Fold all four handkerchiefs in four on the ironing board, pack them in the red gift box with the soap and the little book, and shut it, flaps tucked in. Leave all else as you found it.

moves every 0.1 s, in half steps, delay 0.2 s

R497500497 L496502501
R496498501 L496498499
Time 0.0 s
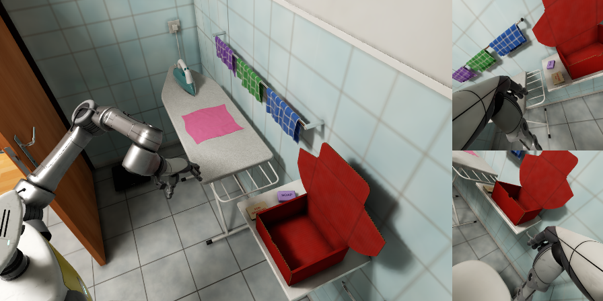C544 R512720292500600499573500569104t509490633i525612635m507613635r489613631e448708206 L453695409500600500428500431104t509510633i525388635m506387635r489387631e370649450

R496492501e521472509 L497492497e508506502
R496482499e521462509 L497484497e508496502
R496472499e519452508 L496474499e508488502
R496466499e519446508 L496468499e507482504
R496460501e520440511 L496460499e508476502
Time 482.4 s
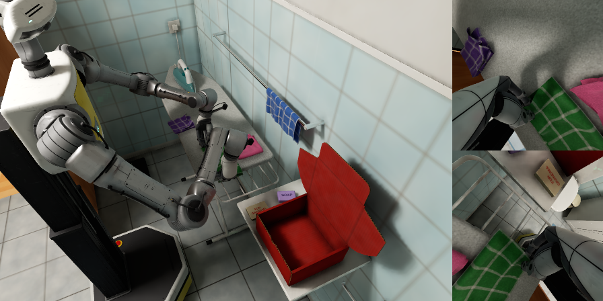C544 R482737464455568558510568428001t517543634i524561635m507561635r489561631e458687373 L464738506511568427545432443000t517456634i525441635m507441635r489442631e385679553

R494496499t499497500i500501500m500501500r500501500 L496496493502502499500t499503500i500498500m500498500r500497500
R495498497502500499500t499496500i500504500m500504500r500504500 L496496493t499505500i500496500m500495500r500495500
R497496497t500500499i501500500m500499500r500501500 L495496495500500498500t500500499i500499500m500500499r500499500
R497496495501498496500t499497500i500504500m500503500r500504500 L495496497500500498500t500503500i500497500m500497500r500497500
R497496493t500499500i500501500m500501500r500501500 L494496499501500496500t500501500i500499500m500499500r500499500
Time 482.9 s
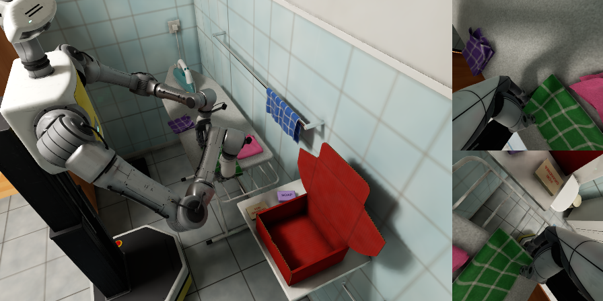C544 R481736464456568558511569428011t516537634i525564636m506564635r489565631e458687373 L464737505511568428544432442008t517461634i525437636m506437635r489437631e385679553

R500498482501500494500t499496500i500504500m500505500r500504500 L490496508503500497500t499504500i500496500m500496500r500496500
R505498468501500494500t500499500i500501500m500501500r500501500 L485498519t500501500i500499500m500499500r500499500
R509498463502500492500t499496500i500504500m500504500r500504500e508490485 L482496526500500498500t499504500i500496500m500496500r500496500
R509498463502500492500t500499500i500501500m500501500r500501500 L481496528501500496500t499506500i500494500m500494500r500494500
R507498471500500492500t499496500i500504500m500504500r500504500 L482496526503500495500
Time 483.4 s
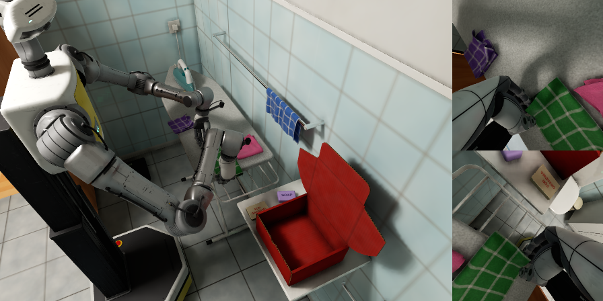C544 R483736459459570558515568429018t516533634i525568635m506568635r489569631e457687367 L461736509513569429543431441015t516465634i525434636m507434635r489433631e380679556

R505496481500500492500t500499500i500501500m500501500r500501500 L487494522505500495500
R505496489498500491500t499496500i500504500m500504500r500503500 L488490518505500495500
R508496492498498489500t500499500i500501500m500501500r500501500 L490486518506500493500
R510496494496498489500t499496500i500504500m500504500r500504500 L490482516506502493500
R511498496496500489500t500499500i500501500m500501500r500501500 L491478514506502493500
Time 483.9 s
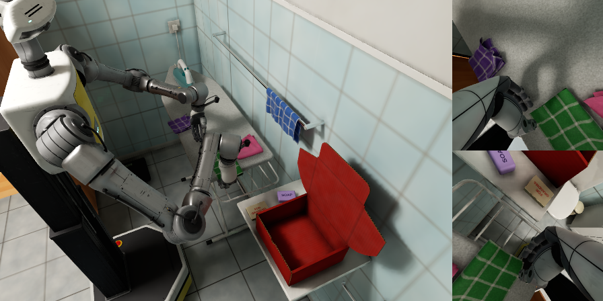C544 R485735455465574558521566428027t515529634i525572635m507573635r489573631e457686362 L458734516517571432539431438026t515470634i525429636m507428635r489428631e374677561

R513496499496500489500t499496500i500504500m500504500r500503500 L491476512506500493500
R516496502498500489500t500499500i500501500m500501500r500501500 L491472510506500493500
R516496502498500489500t499496500i500503500m500504500r500504500 L491470510506500493500
R518496502498500489500t500499500i500501500m500501500r500501500 L492470508506500493500
R516496504498500491500t499496500i500504500m500503500r500504500 L495472505505500495500
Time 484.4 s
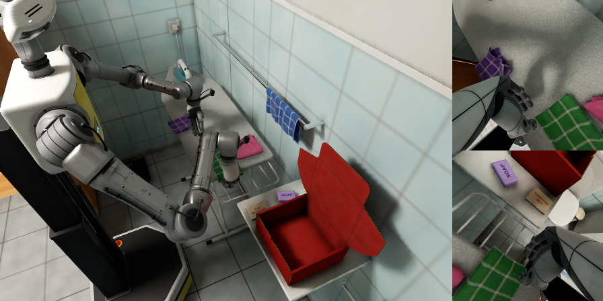C544 R489734456472578555528562427034t515526634i525576636m507576635r489577631e459685363 L456727520521573435534432435026t515470634i525429636m507428635r489428631e370674565

R514496503497500493500t500499500i500501500m500501500r500501500 L496476501503502497500
R508498502499500496500t499496500i500503500m500503500r500503500 L496482499503502497500
R504500499499500496500t499494500i500506500m500506500r500506500 L498490500
R502500499t499492500i500508500m500508500r500508500 L499496498
hold
